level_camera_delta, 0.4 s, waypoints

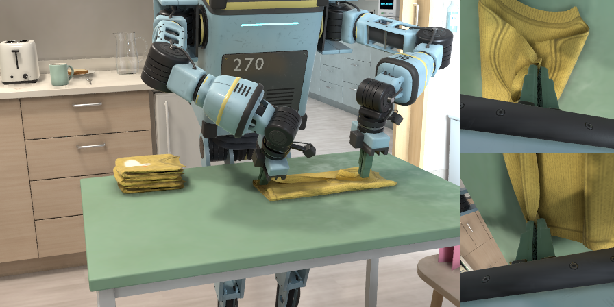R 75 445 1392, -18 78 60, 21 63 -75, 3. L 331 435 1398, -5 98 20, 28 20 -94, 3. Base. Camera 469, -1 26 97, 100 2 0

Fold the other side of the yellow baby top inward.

R500501500501500500501 L500502500501500501502 B500500500
